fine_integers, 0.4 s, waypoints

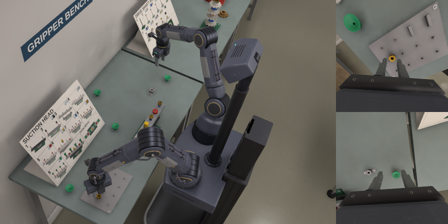R 482 -421 133, 0 -1 -100, -16 -99 1, 52. L 372 415 50, 0 0 -100, -58 -82 0, 29. Base. Camera -67 1016 1571, 19 -60 -77, -90 -43 12
48156,-42051,13255,31246,-2510,-45,5227,37198,41515,5014,-29933,9518,-71,2854,0,0,0

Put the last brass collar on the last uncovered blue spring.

48181,-42045,13244,31248,-2510,-48,5227,37190,41444,2249,-29941,9516,-59,2854,8,-2,0
